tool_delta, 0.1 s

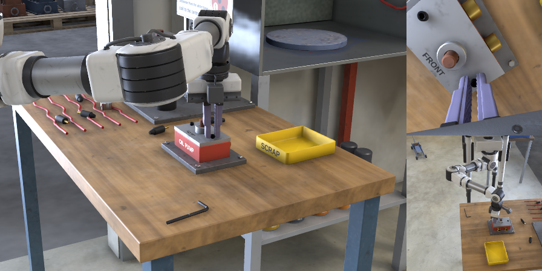R 24 455 1214, 1 100 1, 99 -1 13, 9. Base. Camera 528, 0 36 93, 100 -1 0

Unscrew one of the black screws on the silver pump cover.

R497500499500500437491 B500500500
